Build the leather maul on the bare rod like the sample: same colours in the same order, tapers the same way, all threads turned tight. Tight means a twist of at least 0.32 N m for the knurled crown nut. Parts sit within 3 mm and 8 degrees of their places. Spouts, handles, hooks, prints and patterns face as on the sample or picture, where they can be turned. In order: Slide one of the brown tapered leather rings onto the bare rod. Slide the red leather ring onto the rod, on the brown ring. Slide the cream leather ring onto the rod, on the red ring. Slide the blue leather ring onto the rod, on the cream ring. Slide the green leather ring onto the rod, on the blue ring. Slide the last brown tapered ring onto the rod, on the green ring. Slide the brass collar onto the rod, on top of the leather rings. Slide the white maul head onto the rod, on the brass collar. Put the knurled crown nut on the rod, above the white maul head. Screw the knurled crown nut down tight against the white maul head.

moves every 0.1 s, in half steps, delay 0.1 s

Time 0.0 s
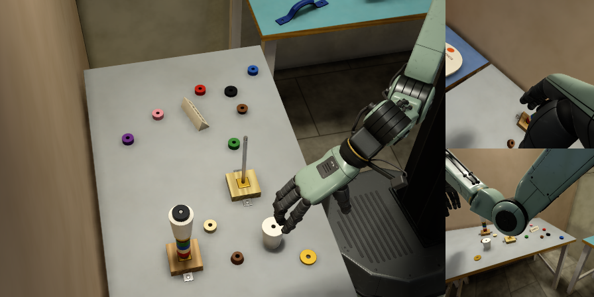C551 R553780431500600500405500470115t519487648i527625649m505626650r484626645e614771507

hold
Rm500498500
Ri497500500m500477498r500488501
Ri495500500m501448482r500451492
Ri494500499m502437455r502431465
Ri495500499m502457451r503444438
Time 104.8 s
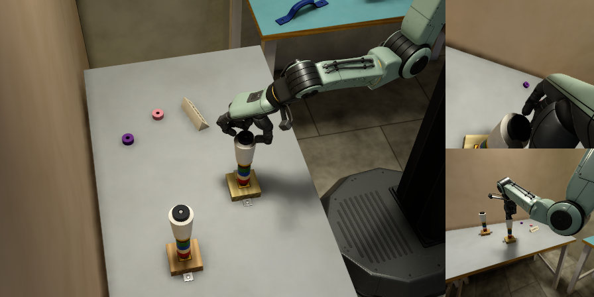C551 R519809509500600501403500526029t522523628i522589630m508552590r486549579e620772548

R500500500498434501500
R498500499498434501500
R498500501500436500500
R498500501500438500500
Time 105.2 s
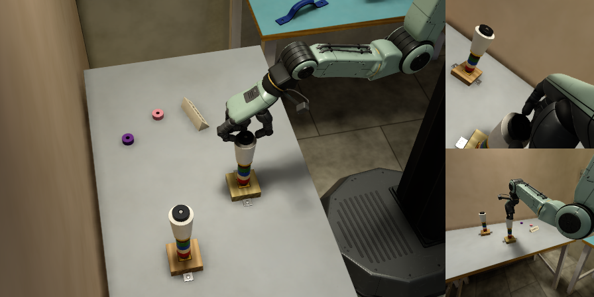C551 R519809509500600501403500475029t522523628i522589630m508552590r486549579e623773554

R498500499498438499500
R498500499498436499500
R498500499498434499500
R498500499499432498500
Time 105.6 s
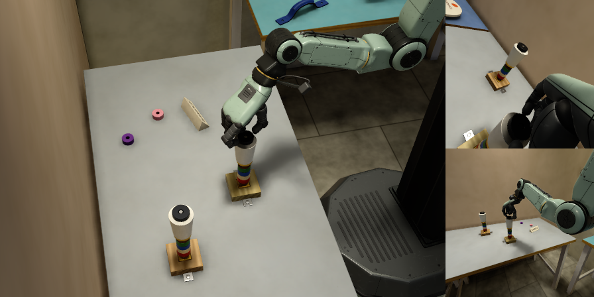C551 R518809509499600500426500433029t522523628i522589630m508552590r486549579e619773556

R499500498501432498500
R499500498501432498500
R501500498501432498500
R500500500499432498500
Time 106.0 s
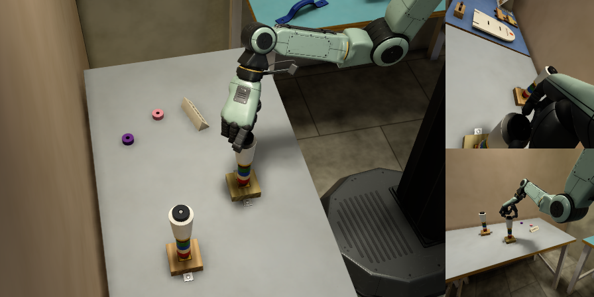C551 R518809509499600501469500405029t522523628i522589630m508552590r486549579e607769556

R500500500501432498500
R499500498501432498500i500499500
R499500498501440498500t501504500i501496500
R501500498501454498500i501495500
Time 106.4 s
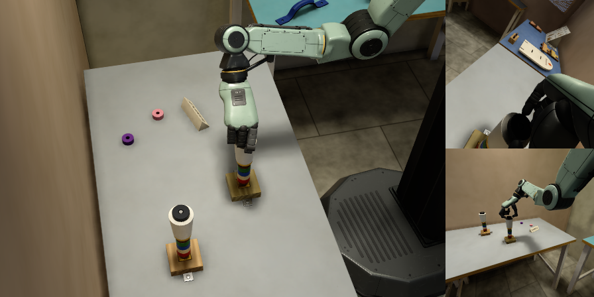C551 R518809508500600500520500402028t522523628i522588630m508552590r486549579e593761554

R502498499500468500500t500504500i500495500
R502498501500480500500t500504500i500495500
Ri500499500
R500500500500506500500t500499500i500499499
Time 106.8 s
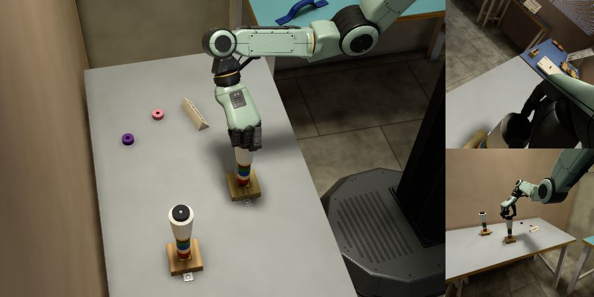C551 R518809508500600500540500409021t522528629i523583631m508552590r486549579e585756552

R500500500500520500500t500502499i501496498m500500498r500500498
R499500502500534500500t500505498i501493497m500499496r500500496
R499500502500550500500t501506498i501493498
R501500502500562500500t501507498i501492498m500500496r500500497
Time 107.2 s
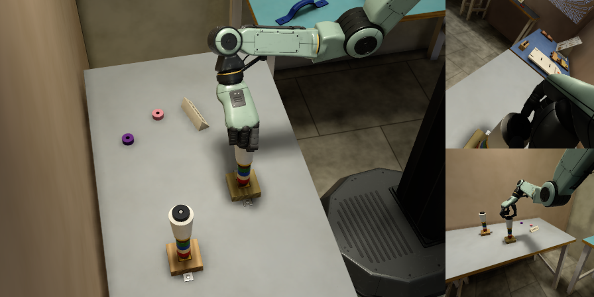C551 R518809508500600500522500402019t522528628i523583630m508552587r486549576e589759553

R501500502500568500500m500500496r500500497
R501500502500568500500m500500496r500501497
R501500502499568502500m500500496r500501497
R501500502499568502500m500500496r500501497
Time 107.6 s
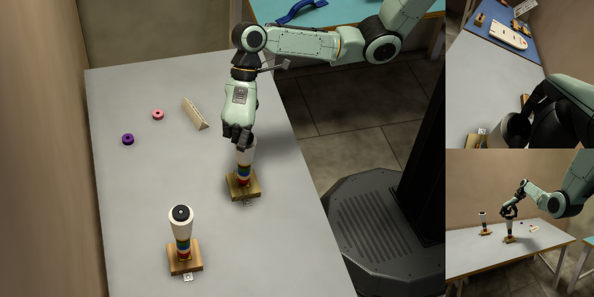C551 R518809509501600500472500404019t522529628i523583630m508552582r486549572e602766556

R502500501499568502500
R502500501502568501500m500501497r500501497
R502500501502568501500
R502500501501566502500
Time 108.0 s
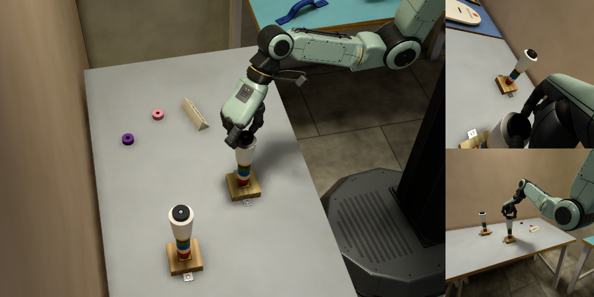C551 R518809509501600500428501431019t522529628i523583630m508552577r486551569e616772557

R502500501501564502500m500501499r500501499
R502500501500562500500
R502500499500562500500
R501500498502562501500
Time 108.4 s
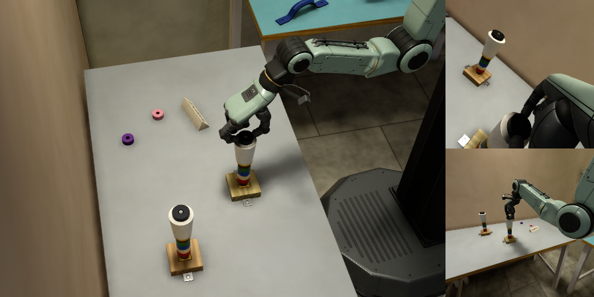C551 R519809510500600499404500473020t522529628i523583630m508554576r486552568e623773555

R501500498502564501500
R501500498502564501500
R502500499502566501500
R502500499502568499500
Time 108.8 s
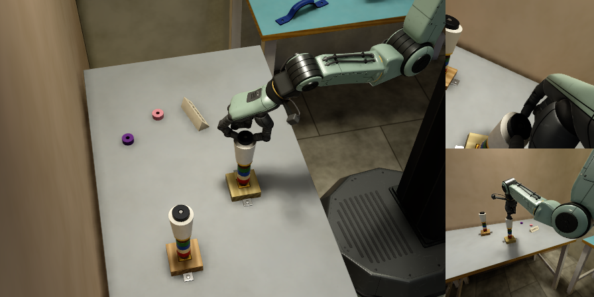C551 R519809510500600499402500521020t522529628i523583630m508554576r486552568e622773551

R501500498501570498500
R501500498501570498500
R501500498502568499500
R501500498502568499500
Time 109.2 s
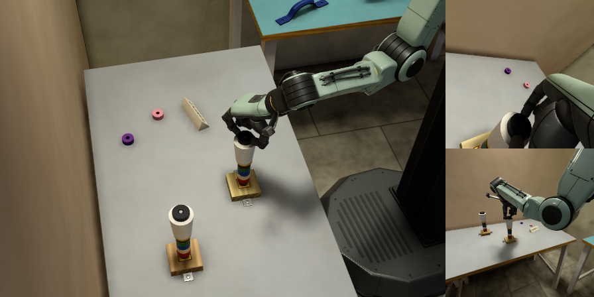C551 R519809509499600499426500567020t522529628i523583630m508554576r486552568e615769543

R501500498501564498500t501503499i501495499
R501500498501552498500t500501500i500499500
R501500498502534499500t500499500i500501500
R502500501501516496500
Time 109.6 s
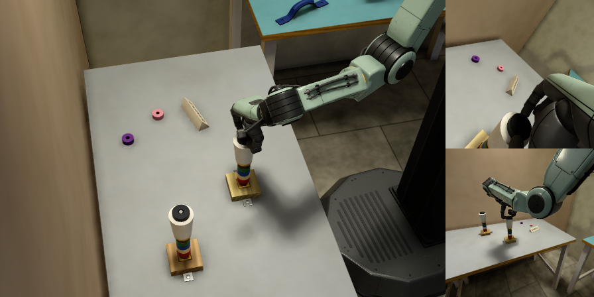C551 R519809509499600500461500592020t522529629i523584631m508554576r486552568e605763534

Rt500499500
Rt500498500i500501500
R498500499500500500500t500495501i499504500
R498500499t500494500i499506499m500499505r500498505
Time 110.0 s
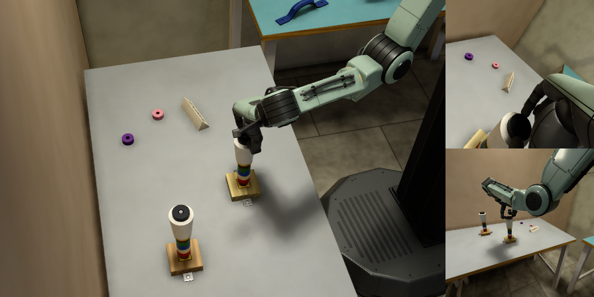C551 R520809509500600500464500593023t522527629i523585631m508554576r486552568e603762533

Rt500496500i500504500m500500507r500497508
R500500500500494500500t500500499i500501500m500500507r500497508
R500500500500482500500t500501500m500500507r500499506
R502500501500466500500m500499506r500500504
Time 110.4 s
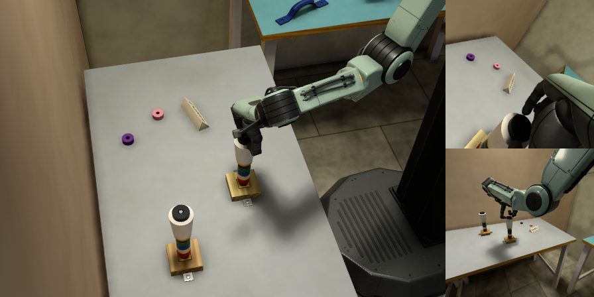C551 R519809509500600500461500592030t522523629i522590630m508553584r486548576e603762533

R501502502500448500500
R499500502500436500500m500500502
R499500502500432500500r500500501
R499500502500432500500
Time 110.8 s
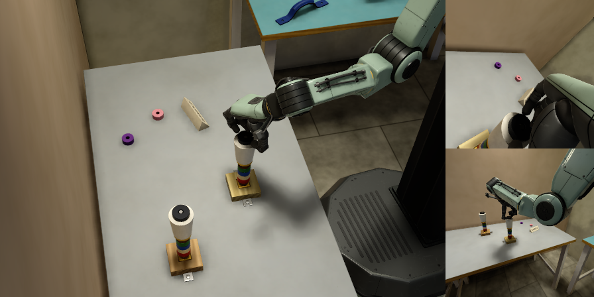C551 R519809509501600500428500569029t522523629i522589630m508552589r486548579e611767539

R499500502499430502500
R498500501498430501500
R498500501498432499500
R498500501498432499500
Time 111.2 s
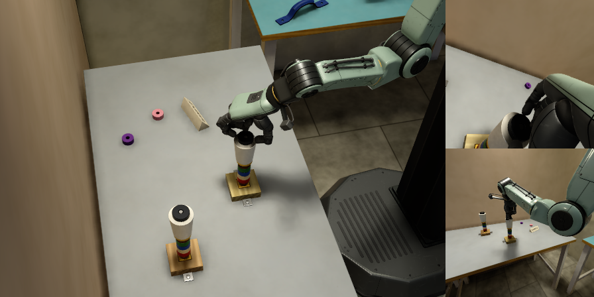C551 R519809509501600501403500523029t522523629i522589630m508552589r486548580e620772549

R498502499498434501500
R498500499498438501500
R499500502500438500500
R498500501500438500500
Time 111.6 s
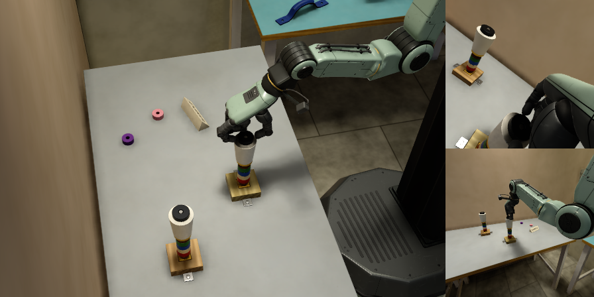C551 R519809509500600501403500474029t522523629i522589630m508552589r486548580e623773554

R498500499498438499500
R498502499498438499500
R498502499498436499500
R499500498498432499500
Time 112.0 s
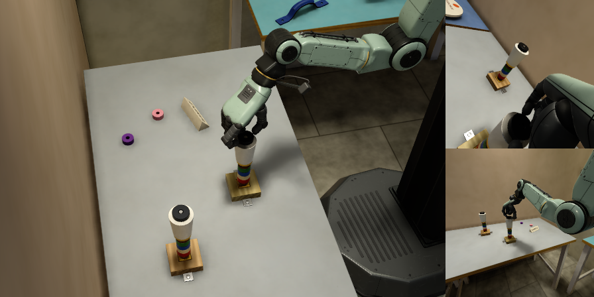C551 R518810509500600500426500432029t522523629i522589630m508552589r486548580e619772556

R499500498501430498500
R498500499501430498500
R500500500501432498500
R501500498501432498500i500499500
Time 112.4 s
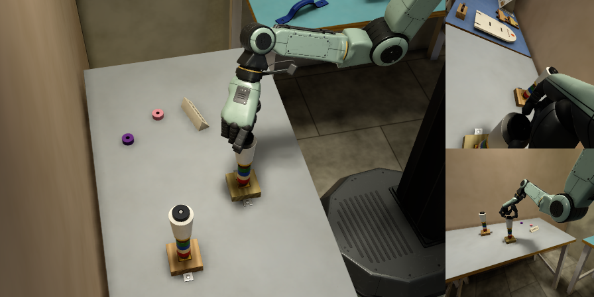C551 R518810509499600500470500405029t522523629i522589630m508552589r486548580e607768556

R501498498501440498500t500503500i500496500
R500498500501450498500t500504500i500495500
R500500500500466500500t500505500i500495500
R500500500500480500500t500504500i501495500
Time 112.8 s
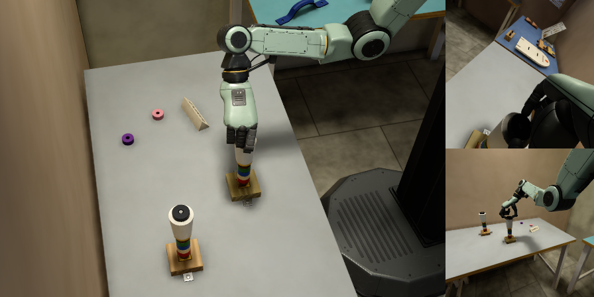C551 R518809509500600500512500401024t522526629i522585630m508552589r486548580e594762555

Rt500500499i500499500
R500500500501504498500t500501499i500497499m500500499r500500499
R500500500501518498500t500504498i501495497m500500496r500500496
R499500502500532500500t500507498i501493497
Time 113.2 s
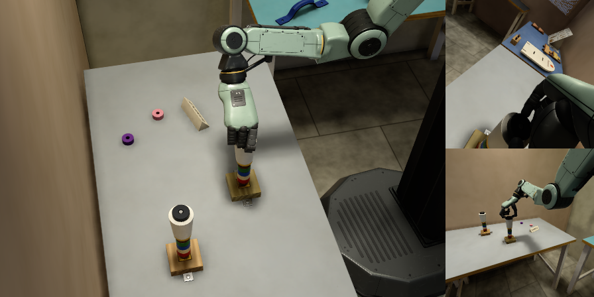C551 R518809508500600500515500401022t522527629i523583630m508553588r486548579e592761554

R501500502499548502500m500500496r500500496
R501500502500562500500t501507498i501493498m500500496r500500497
R502498501500568500500t501506499m500500496r500500497
R502500501499568502500i501492498m500500496r500501497
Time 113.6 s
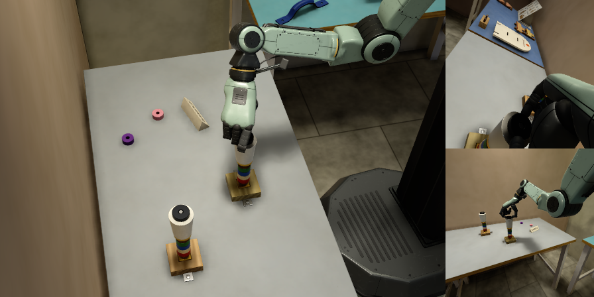C551 R518810509501600500476500403020t522529628i523583630m508553583r486548574e601766556

R502500501499568502500m500500496r500501497
R502500501500570500500
R502500501502570501500m500501497r500501497
R502500501501566502500
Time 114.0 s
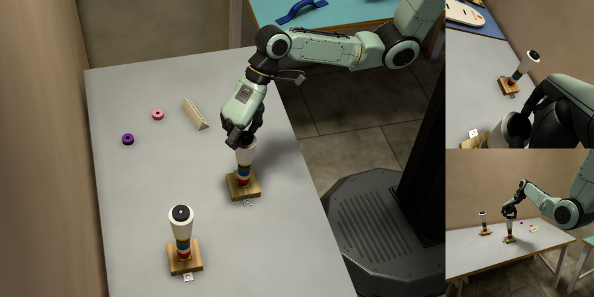C551 R518810509501600500430501428020t522529629i523583630m508553578r486549570e615771557

R502500501501564502500
R502500501500564500500m500501499r500502499
R502500499500564500500
R501500498502562501500
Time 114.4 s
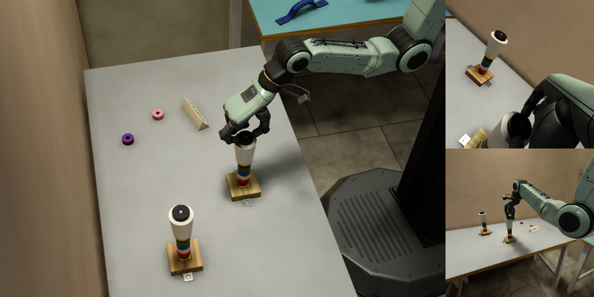C551 R519810510501600499405501470021t522529629i523583630m508554576r486551568e622773556

R501500498502562501500
R502500499502566501500
R502500499502570501500
R501500498502570501500
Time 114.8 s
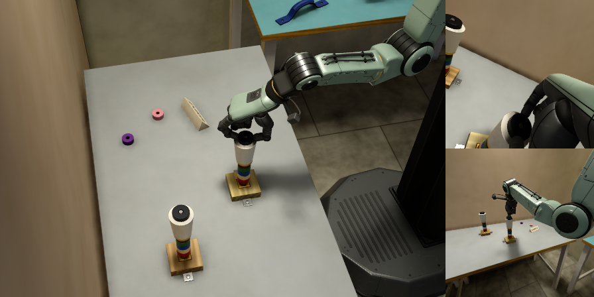C551 R519810510500600499402500519021t522529629i523583630m508555576r486552568e622773552

R501500498502570499500
R501500498502568499500
R501500498502568499500
R501500498501570498500
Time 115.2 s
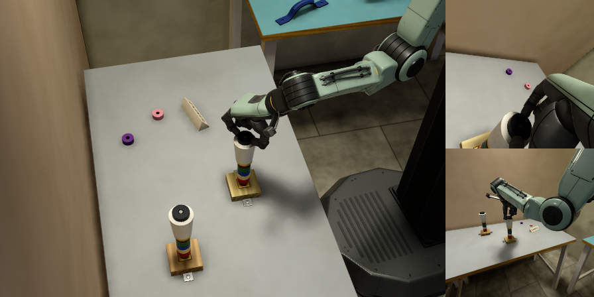C551 R519810509499600499420500561021t522529629i523583630m508555576r486552568e615770543

R501500498501566498500t501504499i501495499
R501500498502552499500t500501500i500499500
R501498498502536499500t500499500i500501500
R502500499501520498500
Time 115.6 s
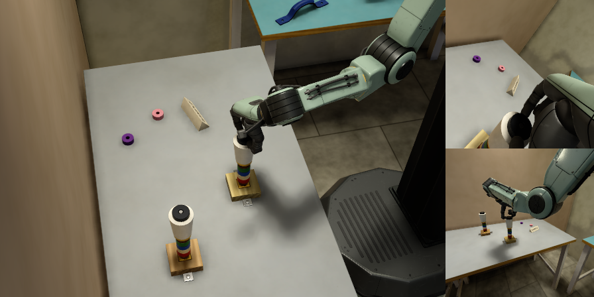C551 R519810509499600500459500591022t522528629i523584631m508555576r486552568e606763535

R500500500501506498500t500499500
Rt500498500i500501500
Rt500495500i500504499
Rt500494500i499505499m500499505r500498504
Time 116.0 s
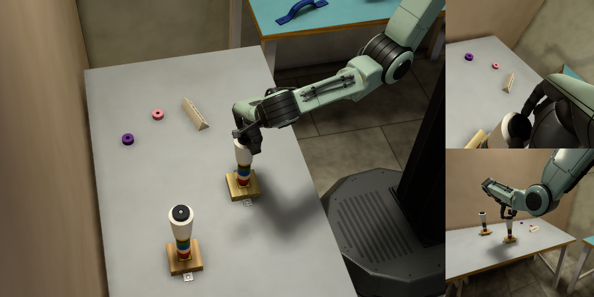C551 R520810509500600500464500593025t521526629i523585631m508555576r486552568e603762533

Rt500497500m500498509r500497507
R500500500500492500500t501500500m500498509r500497508
R500500500501480498500m500500507r500499506
R502500501501462498500t500501500i500500501m500500505r500500504
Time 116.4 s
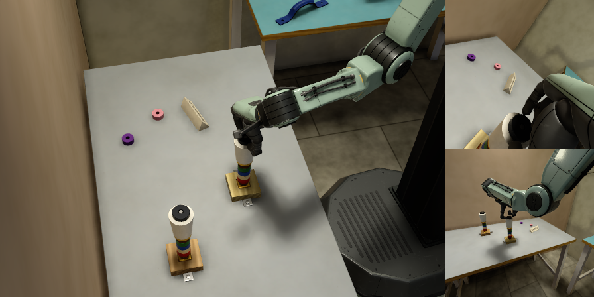C551 R519810509500600500460500592030t522522629i522590630m508552585r486549576e604762533

R499500502498444499500r500500503
R499500504498434501500
R499498502499432502500
R499500502499432502500
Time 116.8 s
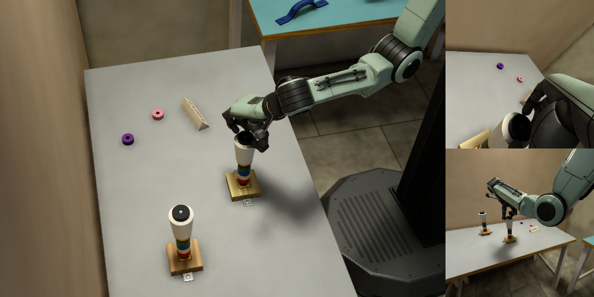C551 R519810509501600500426500567029t522523629i522590631m508552589r486549579e612768540

R499500502500430500500
R499500502500430500500
R498500499498430501500
R498500499498432501500
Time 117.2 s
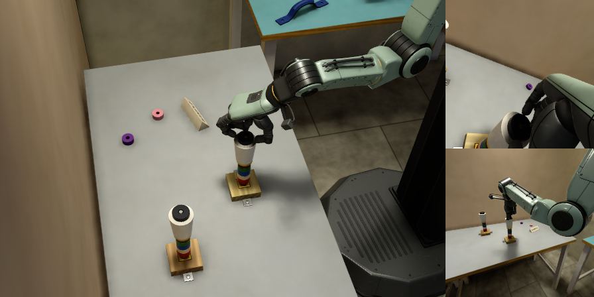C551 R519809509501600501402501520029t522523629i522590631m508552589r486549579e620772549

R498500501498436499500
R498500501498438499500
R498502499498438499500
R498502499498438499500
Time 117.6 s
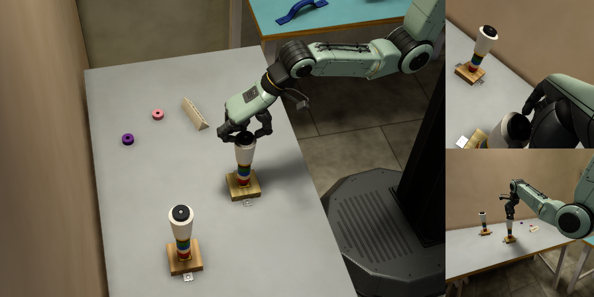C551 R519809509500600501404501471029t522523629i522590631m508552589r486549579e623773555

R498500499498436499500
R500500500498436499500
R498500499500436500500
R498500499500432500500
